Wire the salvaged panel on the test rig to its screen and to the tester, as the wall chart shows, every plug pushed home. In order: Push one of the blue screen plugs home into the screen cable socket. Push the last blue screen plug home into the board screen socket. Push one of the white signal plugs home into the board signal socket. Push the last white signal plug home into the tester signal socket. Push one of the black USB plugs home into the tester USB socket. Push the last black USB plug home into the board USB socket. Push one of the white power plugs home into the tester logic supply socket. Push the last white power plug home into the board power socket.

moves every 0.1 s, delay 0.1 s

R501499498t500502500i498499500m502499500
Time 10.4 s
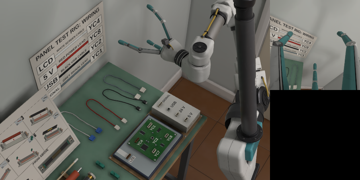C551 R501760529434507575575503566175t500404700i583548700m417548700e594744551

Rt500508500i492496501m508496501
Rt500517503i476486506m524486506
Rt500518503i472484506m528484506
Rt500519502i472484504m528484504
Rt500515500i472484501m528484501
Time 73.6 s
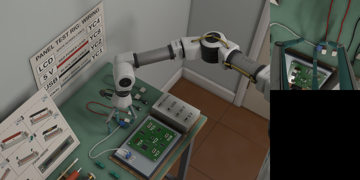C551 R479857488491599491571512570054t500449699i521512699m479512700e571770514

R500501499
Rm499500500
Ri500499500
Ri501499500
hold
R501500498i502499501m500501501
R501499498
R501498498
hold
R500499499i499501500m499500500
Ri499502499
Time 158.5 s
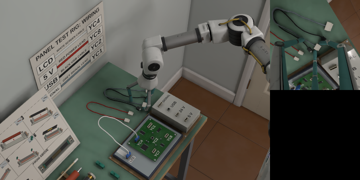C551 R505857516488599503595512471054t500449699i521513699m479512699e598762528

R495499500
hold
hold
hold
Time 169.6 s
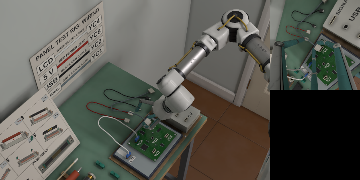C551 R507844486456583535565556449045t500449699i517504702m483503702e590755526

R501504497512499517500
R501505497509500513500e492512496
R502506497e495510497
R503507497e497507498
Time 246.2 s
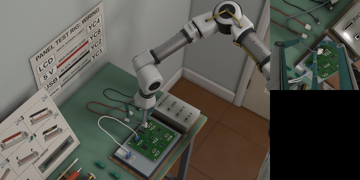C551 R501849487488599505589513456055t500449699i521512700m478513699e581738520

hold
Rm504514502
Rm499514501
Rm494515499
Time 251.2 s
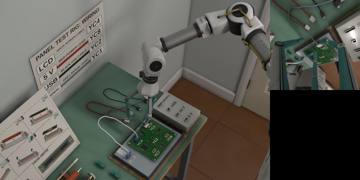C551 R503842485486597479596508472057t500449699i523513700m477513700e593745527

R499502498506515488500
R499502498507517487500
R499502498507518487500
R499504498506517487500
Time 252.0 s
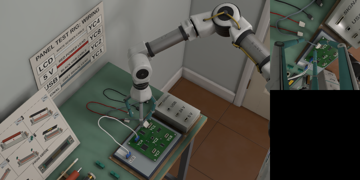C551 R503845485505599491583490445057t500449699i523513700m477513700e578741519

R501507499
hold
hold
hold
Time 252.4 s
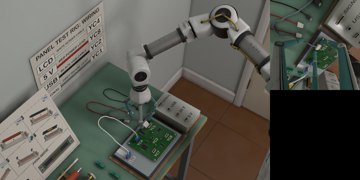C551 R503847486506599491582490444057t500449699i523513700m477513700e578742519

R500499498
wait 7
R501499499
R501499500
hold
hold
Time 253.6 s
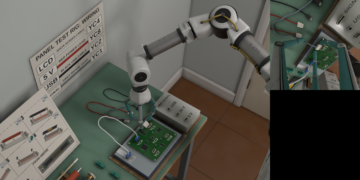C551 R503848486506599491582490444057t500449699i523513700m477513700e578742519

hold
hold
Ri486492500m513492500
hold
hold
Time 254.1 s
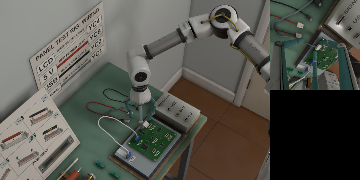C551 R503848486506599491582490444049t500449699i518510700m482510700e578742519

Ri486494498m515494498
Ri479493494m519494496
Ri473493491
Ri469495489
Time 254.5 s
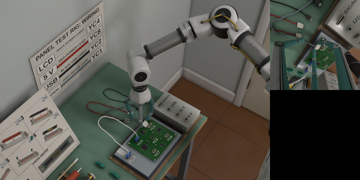C551 R503848486506599491582490444045t500449699i516505702m482505702e578742519

Ri468498489
Ri467501488
hold
hold
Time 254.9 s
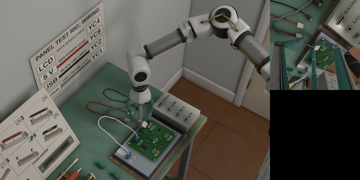C551 R503848486506599491582490444045t500449699i509506700m476506704e578742519

hold
hold
hold
hold
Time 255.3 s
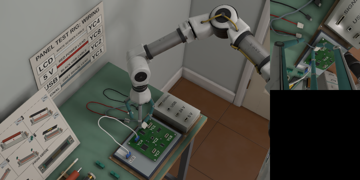C551 R503848486506599491582490444046t500449699i507508699m474505704e578742519

hold
hold
hold
Ri510505500m512509496
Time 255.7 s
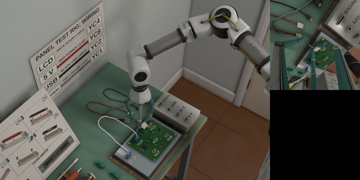C551 R504848486506599491582490444047t500449699i507509699m474504704e578742519

Ri515508499m512511495
Ri514507499
Ri508506498m507505497
Ri497501500m505504498
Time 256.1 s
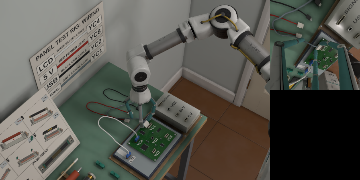C551 R503848486506599491582490444054t500449699i522516699m485514699e578742519

Ri488497500m506505497
Ri485496502m506505497
Ri485497502m508505496
Ri483496501m509506496
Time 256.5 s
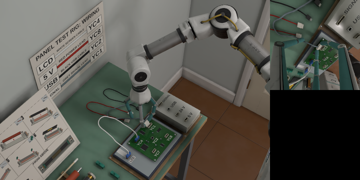C551 R503848486506599491582490444052t500449699i517516701m488520697e578742519

Ri493495499m504503497
Ri503496498
Ri508497498
Ri508499499
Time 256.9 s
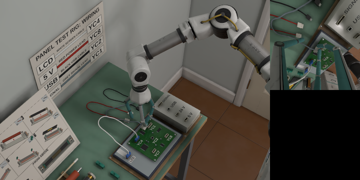C551 R503848486506599491582490444046t500449699i508510700m495524693e578742519

Ri505499500
hold
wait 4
R499495497
R498491495
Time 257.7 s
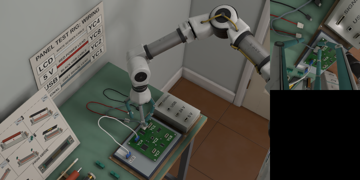C551 R503848486506599491582490444049t500449699i515509699m495524693e578742519

R497487494
R497487493
R498490495
hold
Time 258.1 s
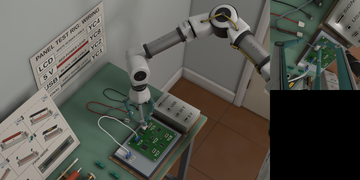C551 R502844484506599491582490444049t500449699i515509699m495524693e577741518

hold
hold
hold
Ri506503500m493495503
hold
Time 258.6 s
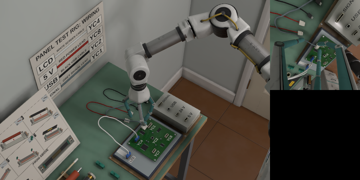C551 R502844484506599491582490444049t500449699i516509699m494523694e577740518

Rm493495503
Ri502501500m493495503
Rm493495502
Rm493495502
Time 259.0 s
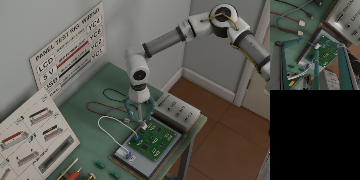C551 R502844484506599491582490444052t500449699i521512699m483515698e577740518

Rm495497502
hold
Rm499500501
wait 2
R499502496502502499500
R498505495503503498500
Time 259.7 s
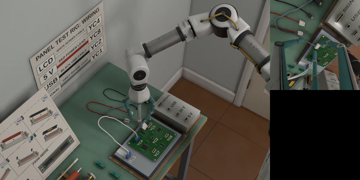C551 R502844484506599491582490444054t500449699i521512699m479512700e577740518

R498508495503503498500
R499509496
R500508497
R501507498
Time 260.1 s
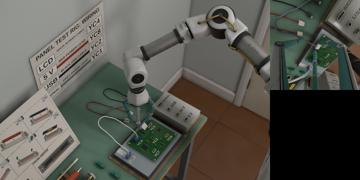C551 R502846483508599494580490441054t500449699i521512699m479512700e574741516

hold
hold
R500500499
hold
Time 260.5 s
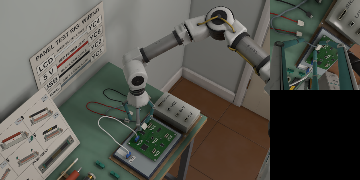C551 R502848483508599494580490441054t500449699i521512699m479512700e574742516

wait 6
Ri496497501m505497501
hold
Ri495497501m506497500
Ri494497500m507496499
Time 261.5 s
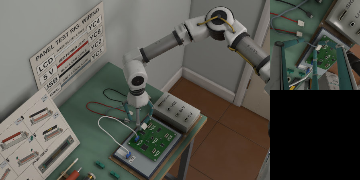C551 R502848483508599494580490441049t500449699i519510701m482510701e574742516

Ri492498499m508496498
Ri492498499m508497499
Rm507500499
hold
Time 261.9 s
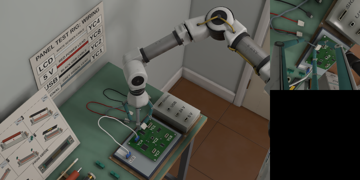C551 R502848483508599494580490441048t500449699i518509702m483508701e574742516

hold
R501495499i492499498
R502492500
R503488501
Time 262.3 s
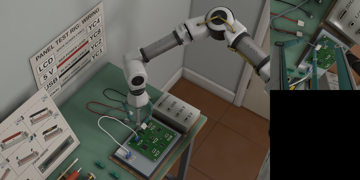C551 R502847483508599494580490441048t500449699i518509702m483508701e574742517

R503488502
R503490501i492498498
hold
hold
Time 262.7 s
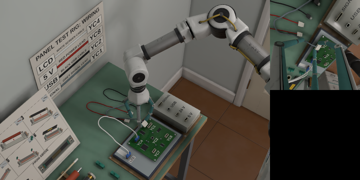C551 R503844484508599494580490441048t500449699i518509702m483508701e575740517

hold
hold
Ri480491494m520491495
Ri478490494m521490494
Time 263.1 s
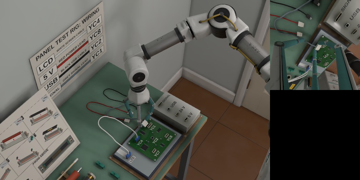C551 R503844484508599494580490441047t500449699i518507701m483508701e575740517

Ri479492494m521492494
Ri480498495m520498495
Ri480500495
hold
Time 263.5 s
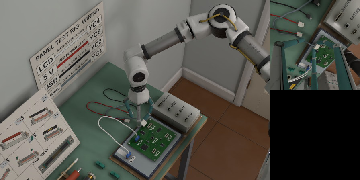C551 R503844484508599494580490441045t500449699i517504702m483504702e575740517

hold
hold
hold
R502498498503500504500
R505498497506500508500e510488504
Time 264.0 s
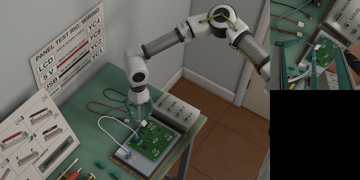C551 R503844484507600494580491441045t500449699i517505702m483504702e576740517

R508497496510501513500e515479505
R510496495513501516500e517476505
R510496494514500518500e517482506
R510496494514500519500e517488507
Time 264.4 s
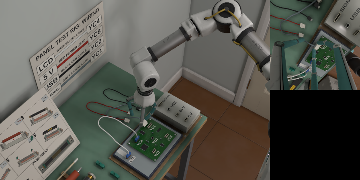C551 R504844484492599507580510441045t500449699i517505702m483504702e580733518

R510497494514500519500e513491505
R510497495515500519500
R510497494515500519500
R509497494515500519500
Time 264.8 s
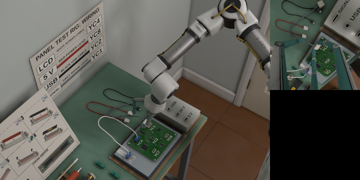C551 R506843484472593522575536445045t500449699i517505702m483504702e583730519

R509498494515500520500
R509498495515500520500
R509499495515500520500e483507492
R509498495514500519500e480512490
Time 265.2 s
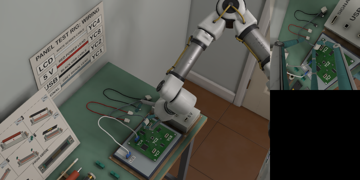C551 R507842484454581536566559453045t500449699i517505702m483504702e579730517

R509499494513500518500e478516490
R508499494512500516500e478519490
R508500495508500511500e485517493
R508501496e493511498
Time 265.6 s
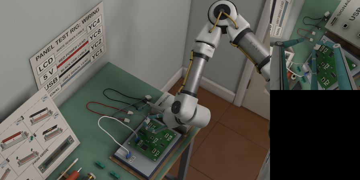C551 R509841483441566546554575461045t500449699i517505702m483504702e572734514

Re498505499
R504500499501501501500
hold
hold
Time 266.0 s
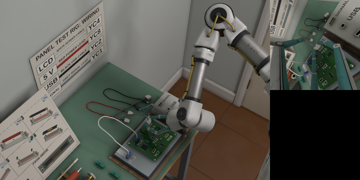C551 R510842483440564547552576462045t500449699i517505702m483504702e571736513

hold
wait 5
R501500496501500500500
R502501495502501499500
R502502495
